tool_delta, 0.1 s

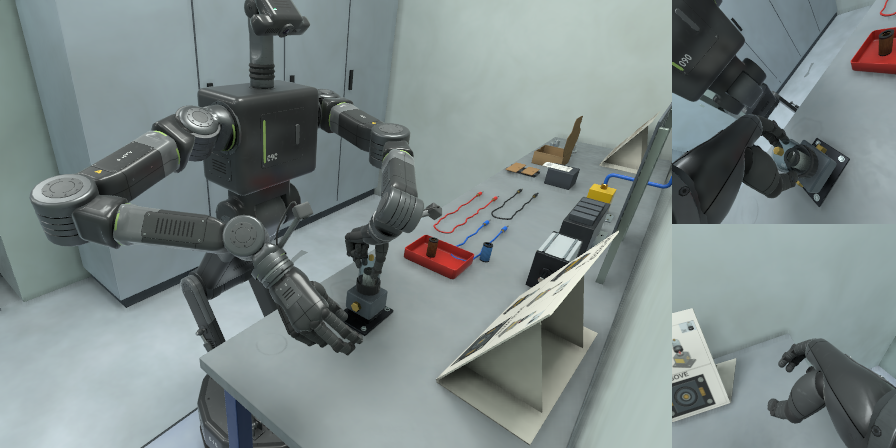R 46 468 539, 70 69 18, 25 0 -97, 50, tips 15 14 124, 24 79 125, 6 79 125, -10 41 66, -21 39 59. L 105 516 799, 0 100 0, 44 0 -90, 40, tips 14 -20 124, 23 -77 125, 6 -73 125, -10 -43 56, -22 -42 51. Base. Camera 1516, 3 46 89, 100 -6 0

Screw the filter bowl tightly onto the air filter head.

R500500500t500500500i500500500m500500500r500500499l500500500 L502500500500500499485t502476494i498516497m500510497r500501500l500500500 B500500500
